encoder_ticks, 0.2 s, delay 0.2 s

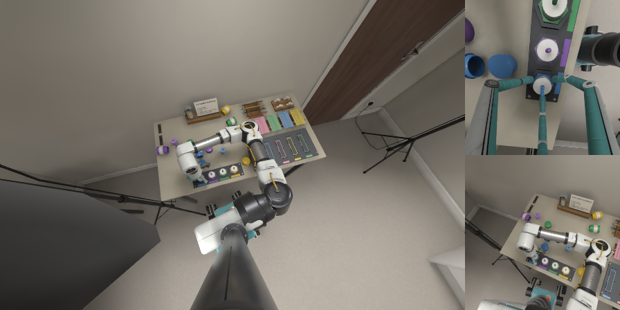R joints 71 17 -82 112 -108 99 125, 338 66 35, 0 0 -100, -85 53 0, 46, tips 0 -29 199, 25 15 200, -25 15 200. Torso joints 377. Camera 48 -28 1016, 33 -15 -93, -42 -91 0
2860,2238,1118,3322,824,3177,3467,46,0,-29,199,25,15,200,-25,15,200,377

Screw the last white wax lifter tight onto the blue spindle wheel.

2919,2244,1059,3320,864,3115,2773,46,0,-28,199,25,14,200,-25,15,200,377
